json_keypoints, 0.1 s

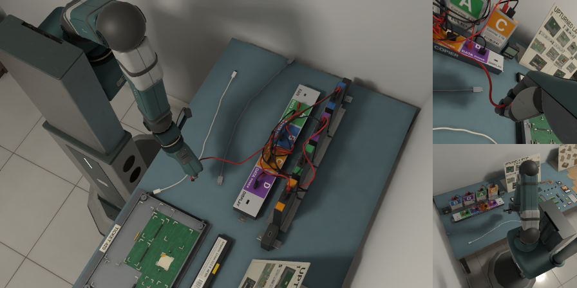R -45 -360 89, 9 8 -99, -39 -91 -11, 0, tips 9 46 123, 20 41 122, 6 45 62. Base. Camera -459 -804 1431, 35 29 -89, 52 -85 -7
{"arm": {"points": [-55.9, -370.0, 208.5, -41.4, -350.8, 90.5, -49.2, -369.0, 88.3], "thumb": [9.0, 45.6, 123.0], "index": [19.8, 41.2, 122.2], "middle": [6.4, 45.5, 62.3]}, "base": [0.0, 0.0, 0.000]}

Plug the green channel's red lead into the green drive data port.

{"arm": {"points": [-60.8, -367.6, 209.1, -47.2, -348.2, 91.1, -55.1, -366.4, 88.9], "thumb": [15.5, 53.2, 120.9], "index": [19.5, 36.9, 120.4], "middle": [6.4, 45.0, 62.6]}}
